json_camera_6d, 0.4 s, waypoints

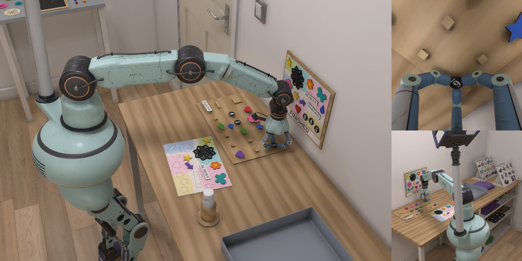R 308 59 1703, 1 76 65, 83 -37 42, 22, tips 0 -20 132, 16 9 132, -16 9 132. Base. Camera 1968, -1 -76 -65
{"arm": {"position": [0.308, 0.059, 1.703], "rotation": [-0.559, -0.534, 0.635, 0.829, -0.371, 0.418], "gripper": 0.022, "thumb": [0.000, -0.020, 0.132], "index": [0.016, 0.009, 0.132], "middle": [-0.016, 0.009, 0.132]}, "base": [0.000, 0.000, 0.000]}

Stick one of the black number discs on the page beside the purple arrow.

{"arm": {"position": [0.298, 0.047, 1.686], "rotation": [-0.552, -0.538, 0.638, 0.834, -0.366, 0.413], "gripper": 0.018, "thumb": [0.000, -0.019, 0.131], "index": [0.014, 0.008, 0.131], "middle": [-0.014, 0.008, 0.131]}, "base": [0.000, 0.000, 0.000]}
